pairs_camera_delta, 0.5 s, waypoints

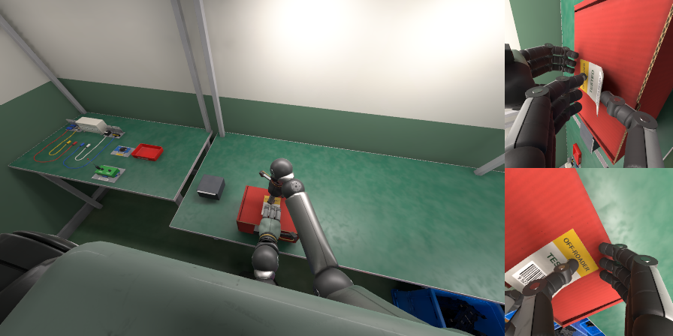R 109 132 774, 4 55 84, 60 -68 42, 29, tips 0 -24 145, 23 22 146, 0 23 146, -23 23 146. L 79 191 699, 18 -31 93, -11 94 34, 25, tips 0 25 144, 23 -16 146, 0 -17 147, -23 -17 147. Base. Head 12 52. Camera 1581, 0 -62 -79

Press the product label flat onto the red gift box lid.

R: position x=+0 y=+5 z=+5 rotation rx=+0.2 ry=+0.4 rz=-0.2 grip=+7 thumb thumb_x=+0 thumb_y=-7 thumb_z=+2 index index_x=+0 index_y=+1 index_z=+0 middle middle_x=+0 middle_y=+0 middle_z=+0 ring ring_x=+0 ring_y=+0 ring_z=+0 | L: position x=-3 y=+7 z=-6 grip=-3 thumb thumb_x=+0 thumb_y=-3 thumb_z=+1 index index_x=+0 index_y=+0 index_z=+0 middle middle_x=+0 middle_y=+0 middle_z=+0 ring ring_x=+0 ring_y=+1 ring_z=+0 | base forward=+0 left=+0 turn_left=+0.0
